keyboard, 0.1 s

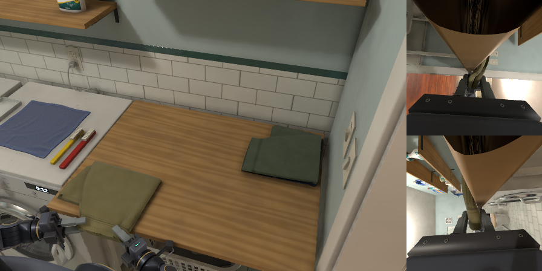R -274 922 637, -73 -4 68, -3 100 3, 29. L -391 928 675, 99 -4 12, -4 -100 0, 27. Base. Camera 927, 0 64 77, 100 1 0

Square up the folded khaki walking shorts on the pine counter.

R> r1 w1 i1 j1 x4 L> r1 x3
